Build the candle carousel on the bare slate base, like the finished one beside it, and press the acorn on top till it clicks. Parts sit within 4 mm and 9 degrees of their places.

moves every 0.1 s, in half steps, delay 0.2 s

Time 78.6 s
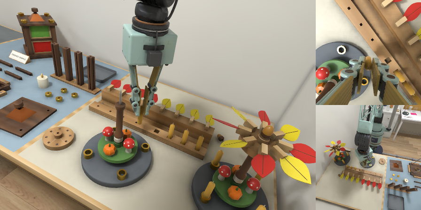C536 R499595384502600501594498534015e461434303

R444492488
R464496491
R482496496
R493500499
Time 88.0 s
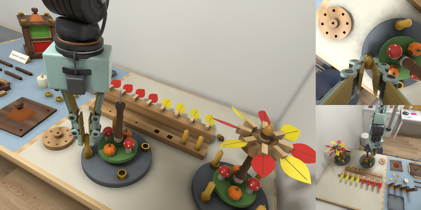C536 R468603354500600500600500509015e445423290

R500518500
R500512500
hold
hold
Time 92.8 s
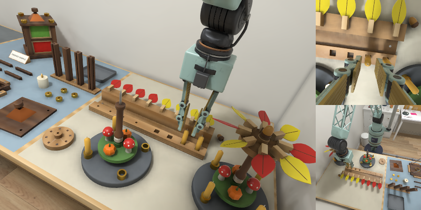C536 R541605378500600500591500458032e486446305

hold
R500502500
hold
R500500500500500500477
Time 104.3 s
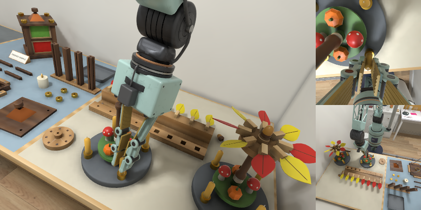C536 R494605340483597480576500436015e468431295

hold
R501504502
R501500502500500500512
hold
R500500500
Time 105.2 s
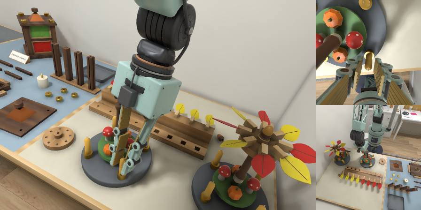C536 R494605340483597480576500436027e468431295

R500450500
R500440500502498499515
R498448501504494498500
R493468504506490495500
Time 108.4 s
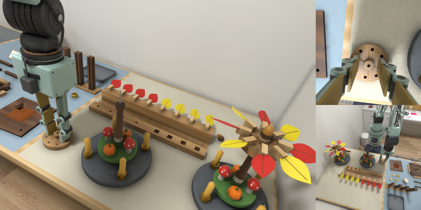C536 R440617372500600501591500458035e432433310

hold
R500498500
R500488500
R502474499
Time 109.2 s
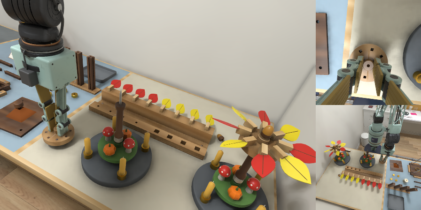C536 R443608372500600501590500457023e432428303

R564392503498506501500
R568392506
R569392503499506498500
R570392505498506496500
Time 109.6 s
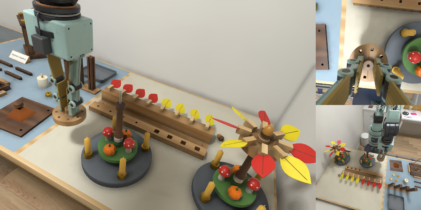C536 R453589372499600501589502454023e435422292

R567392504498506496500
R567394504
R568406497499504498500
R567422486499506498500
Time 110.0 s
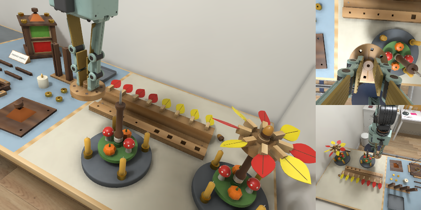C536 R467566373499600501587501451023e438417280

R567452468497506499500
R561478453496506497500
R553502451499506498500
R540510455
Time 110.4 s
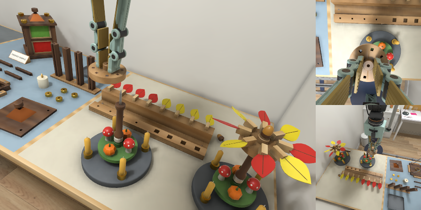C536 R482552367499600501585501448023e441414270

R526514467498502496500
R515510481
R506506490
hold
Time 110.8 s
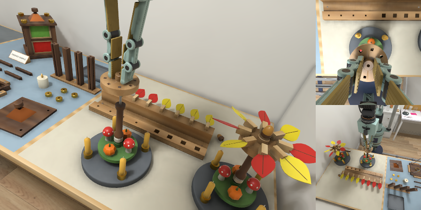C536 R488554360500600501584501446023e443413267

hold
hold
R500510500500502500500
R501518502
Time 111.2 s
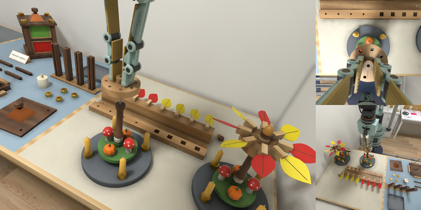C536 R488554360500600500584500446023e443413267

R501524502
R501520502
R500516500
R500514500
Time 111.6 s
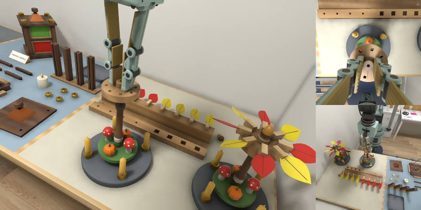C536 R488559360500600500584500445023e444414269

R499512498
hold
hold
R499506498
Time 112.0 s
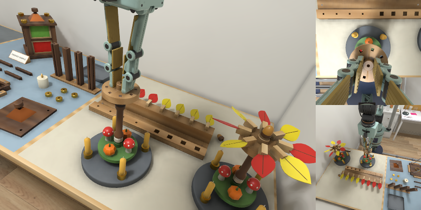C536 R488559360500600500584500445023e444414269

R498502496
R500502496
R502502499
R503500501
R504500503
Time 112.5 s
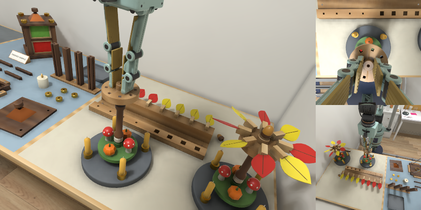C536 R488559360500600500584500445023e444414269

R502500504
R499500503
R496500502
R497500499
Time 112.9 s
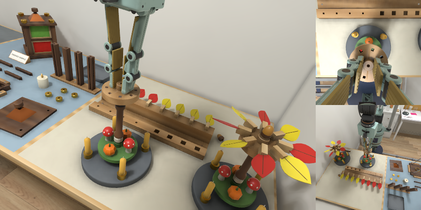C536 R488559360500600500584500445023e444414270

R499500498
R501500497
R502502499
R500504500
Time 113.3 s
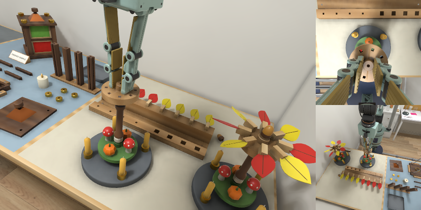C536 R488560360500600500584500445023e444414269

R501504502
hold
hold
hold
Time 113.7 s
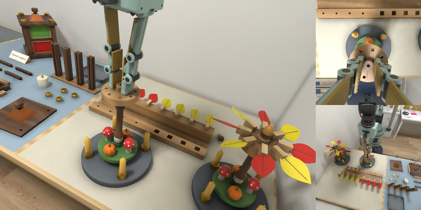C536 R488560360500600500584500445023e444414269

R500508500
R500516500
R500526500
R500528500
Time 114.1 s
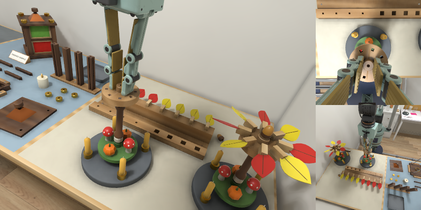C536 R488562360500600500584500445023e444414270

R500524500
R500516500
hold
hold
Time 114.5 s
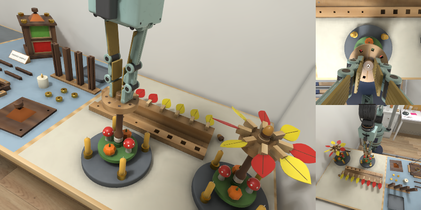C536 R488567360500600500584500445023e446415273

hold
R500500500500494500500
R500498500500486500500
R500498500500476500500
R500498500500472500500
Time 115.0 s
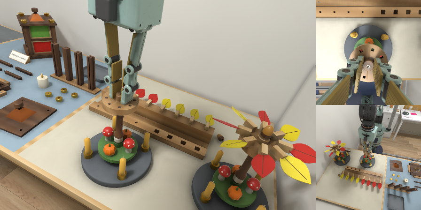C536 R488567360500600500585500448023e446415273

R500502500500478500500
R500502500500486500512
R500502500500492500500
hold
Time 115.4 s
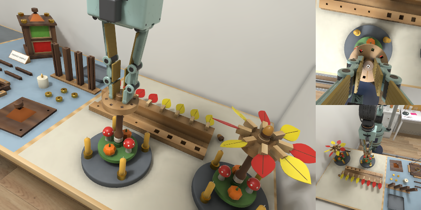C536 R488567360500600500593500463023e446415273

hold
R500498500
R500488500
R500474500
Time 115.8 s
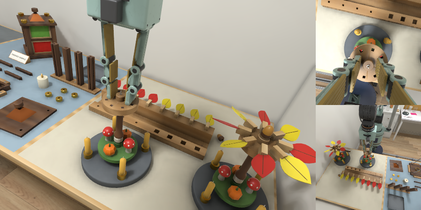C536 R488567360500600500594500465035e446415273

R502456499500502500500
R505448502500504500500
R517460507500510500500
R533482512500520500500
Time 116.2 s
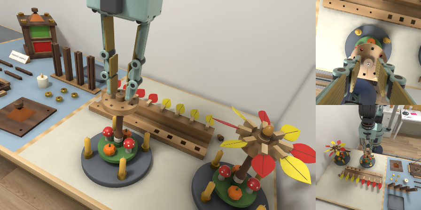C536 R488562360500600500593500464035e444414270

R557504520498534501500
R573518526498546501500
R594536535500556500500
R606544536502564499500
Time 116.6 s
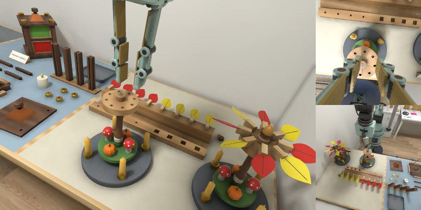C536 R497557363500600500585500448035e449416273

R612554540501568497500
R612562540501568497500
R610564541501566497500
R611566538502566495500
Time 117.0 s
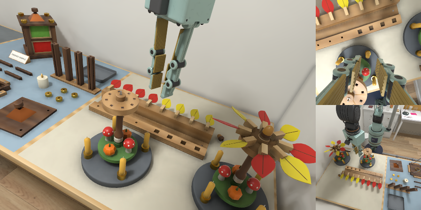C536 R518566370498600499554500416035e465426287

R609566539502568495500
R609566539502568495500
R612568540502566495500
R607568538502564495500
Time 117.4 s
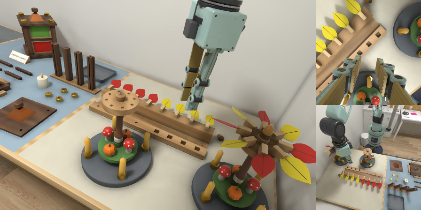C536 R540579378498600499509499400035e482440299

R599570535502560495500
R592572532504556494500
R580566529504548494500
R568558524504540494500
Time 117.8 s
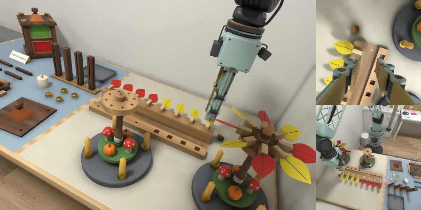C536 R562593386498600498465498406035e497456309

R551548521503532496500
R539540516503524496500
R528526511503516496500
R516514505503510496500
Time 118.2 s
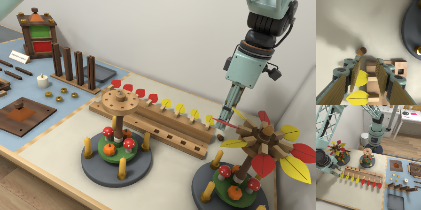C536 R574605390498600499441498420035e506468314

R508506503
hold
R500500500501500497500
hold
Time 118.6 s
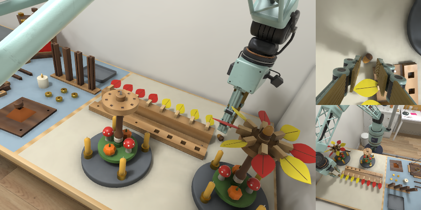C536 R578607391499600500436499423035e507469314

hold
R502508499500506500500
R502516499500510500500
R502532499500508500500
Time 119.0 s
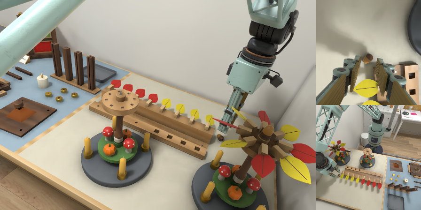C536 R578607391500600500435500424035e507469314

R500542500
R500550500
R500546500
R500534500
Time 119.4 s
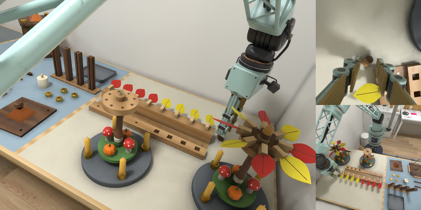C536 R578614391500600500432500427035e509472316

R500524500
R500512500
hold
hold
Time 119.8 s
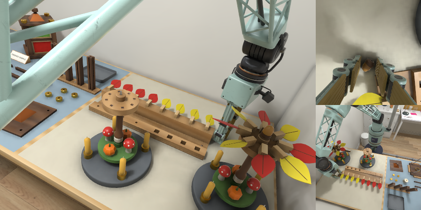C536 R578621391500600500432500427035e510475317

R500498500500500500474
hold
hold
hold
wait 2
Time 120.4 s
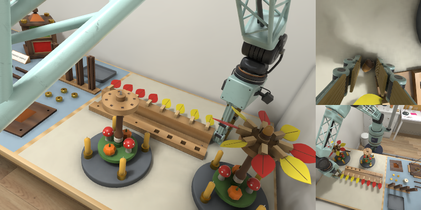C536 R578621391500600500432500427035e510475317

hold
hold
hold
R504492498
R509484495
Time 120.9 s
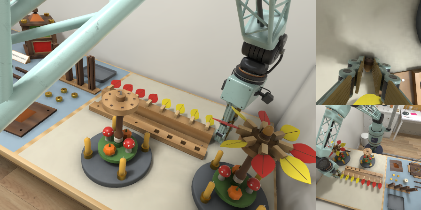C536 R578621391500600500432500427020e510475317

R523482488
R532488484
R530496485
R521496492
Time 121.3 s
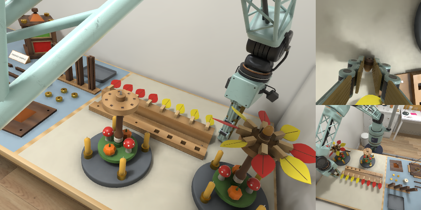C536 R582618389500600500432500427020e512475315

R512498496
hold
hold
hold
